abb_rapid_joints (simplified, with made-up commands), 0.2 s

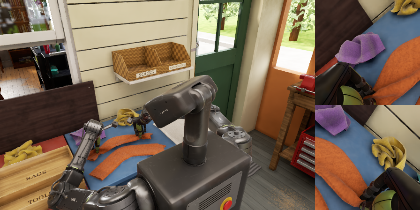R joints 79 32 -81 91 -130 74 -119, 591 -118 823, -2 0 -100, 100 1 -2, 0, tips 14 39 125, 21 52 126, 5 51 126, -12 47 122, -28 49 109. L joints 58 22 -47 88 30 -88 42, 605 124 824, 0 0 -100, -100 -1 0, 0, tips 15 -36 125, 22 -50 126, 3 -50 126, -13 -48 122, -27 -49 109. Torso joints 298. Base. Camera -309 326 1536, 75 -48 -46, -54 -84 -2
T_ROB_R: MoveAbsJ [79.1,32.2,-80.7,91.2,-130.2,74.5,-119.2], v10, fine, tool0;
T_ROB_R: g_MoveTo 0.0;
T_ROB_R: Set_thumb [14.4,39.2,125.4];
T_ROB_R: Set_index [21.2,52.1,126.1];
T_ROB_R: Set_middle [5.1,51.5,126.1];
T_ROB_R: Set_ring [-12.4,46.9,121.7];
T_ROB_R: Set_little [-27.7,48.8,109.1];
T_ROB_L: MoveAbsJ [58.3,22.4,-47.5,88.3,30.1,-87.7,42.4], v10, fine, tool0;
T_ROB_L: g_MoveTo 0.0;
T_ROB_L: Set_thumb [14.9,-35.9,125.1];
T_ROB_L: Set_index [22.1,-50.2,125.6];
T_ROB_L: Set_middle [3.1,-50.4,125.7];
T_ROB_L: Set_ring [-12.5,-47.6,122.1];
T_ROB_L: Set_little [-27.3,-48.5,109.5];
Set_torso [297.6];
Set_base [0.0,0.0,0.0];

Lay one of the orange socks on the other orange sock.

T_ROB_R: MoveAbsJ [80.6,32.5,-80.0,92.2,-129.0,76.3,-119.0], v100, fine, tool0;
T_ROB_R: Set_thumb [19.2,74.1,108.0];
T_ROB_R: Set_index [19.1,31.6,116.3];
T_ROB_R: Set_middle [4.9,41.0,120.0];
T_ROB_R: Set_ring [-12.4,47.1,121.7];
T_ROB_R: Set_little [-27.5,49.6,109.1];
T_ROB_L: MoveAbsJ [59.7,22.3,-46.7,89.1,31.0,-89.9,42.2], v100, fine, tool0;
T_ROB_L: Set_thumb [18.6,-70.4,109.0];
T_ROB_L: Set_index [18.5,-30.9,116.8];
T_ROB_L: Set_middle [4.7,-40.4,120.4];
T_ROB_L: Set_ring [-12.5,-47.6,121.9];
T_ROB_L: Set_little [-27.1,-49.0,109.4];
Set_base [0.0,-0.1,0.0];
